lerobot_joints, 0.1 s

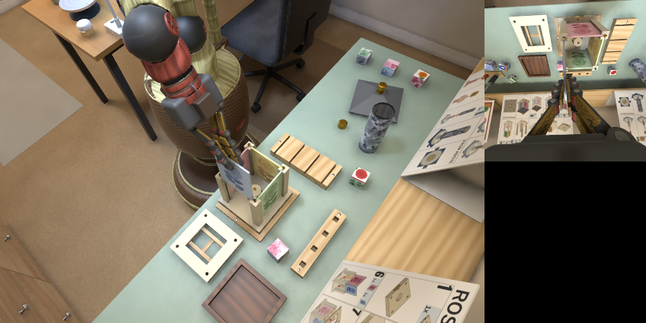R joints 47 -11 26 93 21 54 -50, 467 -348 291, 43 -5 -90, 10 99 0, 3. Torso joints 73. Camera 723 -582 848, -35 38 -86, 82 57 -9
{"j1.pos": 46.7, "j2.pos": -11.3, "j3.pos": 25.7, "j4.pos": 93.5, "j5.pos": 20.6, "j6.pos": 53.6, "j7.pos": -50.4, "grip.pos": 2, "t1.pos": 73.0}

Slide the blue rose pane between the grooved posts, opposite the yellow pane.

{"j1.pos": 46.6, "j2.pos": -11.2, "j3.pos": 26.6, "j4.pos": 94.2, "j5.pos": 21.0, "j6.pos": 52.0, "j7.pos": -51.0, "grip.pos": 0, "t1.pos": 73.0}
